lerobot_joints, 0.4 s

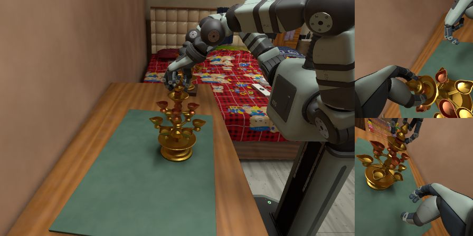R joints 149 49 45 112 40 -23 -49, 482 -178 208, -9 12 -99, 84 55 -1, 35, tips 13 16 104, 20 63 105, 5 63 105, -8 34 55. L joints 154 12 56 102 49 -21 -11, 490 21 275, -1 0 -100, -97 24 1, 36, tips 13 -15 105, 20 -63 105, 5 -64 105, -8 -34 55. Torso joints 618. Base. Camera 508 693 547, -2 -87 -50, -100 1 2
{"right_j1.pos": 149.2, "right_j2.pos": 48.7, "right_j3.pos": 44.8, "right_j4.pos": 111.9, "right_j5.pos": 40.4, "right_j6.pos": -23.1, "right_j7.pos": -49.4, "right_grip.pos": 43, "right_thumb_x.pos": 12.9, "right_thumb_y.pos": 15.6, "right_thumb_z.pos": 104.4, "right_index_x.pos": 19.9, "right_index_y.pos": 62.9, "right_index_z.pos": 105.2, "right_middle_x.pos": 5.2, "right_middle_y.pos": 63.4, "right_middle_z.pos": 105.5, "right_ring_x.pos": -8.2, "right_ring_y.pos": 33.8, "right_ring_z.pos": 55.0, "left_j1.pos": 153.5, "left_j2.pos": 12.1, "left_j3.pos": 56.2, "left_j4.pos": 101.6, "left_j5.pos": 49.0, "left_j6.pos": -21.3, "left_j7.pos": -10.5, "left_grip.pos": 44, "left_thumb_x.pos": 12.8, "left_thumb_y.pos": -15.1, "left_thumb_z.pos": 104.7, "left_index_x.pos": 19.8, "left_index_y.pos": -63.0, "left_index_z.pos": 105.4, "left_middle_x.pos": 4.8, "left_middle_y.pos": -63.7, "left_middle_z.pos": 104.8, "left_ring_x.pos": -8.0, "left_ring_y.pos": -33.6, "left_ring_z.pos": 55.0, "t1.pos": 617.7, "forward.pos": 0.0, "left.pos": 0.0, "turn_left.pos": 0.0}

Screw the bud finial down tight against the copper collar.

{"right_j1.pos": 149.2, "right_j2.pos": 48.6, "right_j3.pos": 44.8, "right_j4.pos": 111.9, "right_j5.pos": 40.4, "right_j6.pos": -23.0, "right_j7.pos": -49.3, "right_grip.pos": 44, "right_thumb_x.pos": 13.3, "right_thumb_y.pos": 15.5, "right_thumb_z.pos": 104.5, "right_index_x.pos": 19.9, "right_index_y.pos": 62.4, "right_index_z.pos": 105.2, "right_middle_x.pos": 5.3, "right_middle_y.pos": 63.3, "right_middle_z.pos": 105.5, "right_ring_x.pos": -8.2, "right_ring_y.pos": 33.8, "right_ring_z.pos": 55.1, "left_j1.pos": 154.3, "left_j2.pos": -7.8, "left_j3.pos": 54.0, "left_j4.pos": 87.6, "left_j5.pos": 70.1, "left_j6.pos": -32.7, "left_j7.pos": 19.4, "left_grip.pos": 37, "left_thumb_x.pos": 12.8, "left_thumb_y.pos": -19.6, "left_thumb_z.pos": 104.7, "left_index_x.pos": 19.8, "left_index_y.pos": -59.0, "left_index_z.pos": 105.4, "left_middle_x.pos": 4.8, "left_middle_y.pos": -60.6, "left_middle_z.pos": 105.8, "left_ring_x.pos": -8.0, "left_ring_y.pos": -34.0, "left_ring_z.pos": 54.3, "t1.pos": 617.8, "forward.pos": 0.0, "left.pos": 0.0, "turn_left.pos": 0.0}
